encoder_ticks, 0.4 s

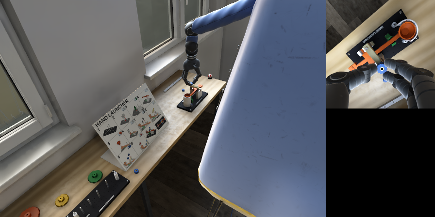R joints 70 71 -95 87 -65 -6 56, 663 -672 897, 1 0 -100, 65 76 0, 12, tips 0 -18 176, 15 17 177, -15 16 178. Torso joints 910. Base. Camera 8 454 1701, 50 -61 -62, -81 -58 -8
2847,2852,967,3033,1305,1982,2682,12,0,-18,176,15,17,177,-15,16,178,910,0,0,2048

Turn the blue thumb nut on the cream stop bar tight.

2816,2851,1012,3028,1288,1976,3172,0,0,-11,173,15,11,175,-15,10,175,910,0,0,2048
